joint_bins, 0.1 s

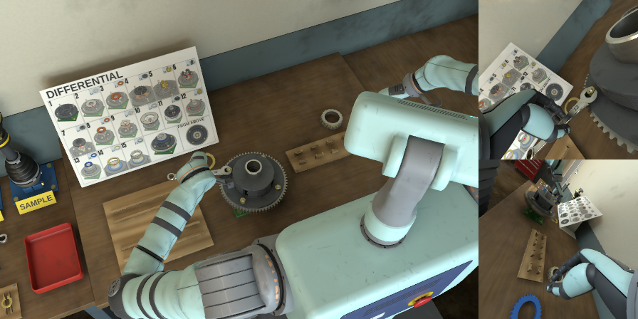R joints 32 83 -51 100 127 -47 -43, 418 -349 133, 1 2 -100, 50 86 2, 0, tips 13 30 105, 14 48 105, 5 37 63. L joints 22 42 -37 115 42 -79 63, 450 172 90, 7 -1 -100, -97 24 -7, 10, tips 13 -28 104, 18 -51 105, 3 -51 105. Torso joints 327. Base. Camera -173 298 1180, 49 -18 -85, -37 -93 -1

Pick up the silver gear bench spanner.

128 128 128 128 128 128 128 0 128 128 128 128 128 128 128 128 128 129 127 127 128 128 128 128 0 128 128 128 128 128 128 128 128 128 128 128 128 128
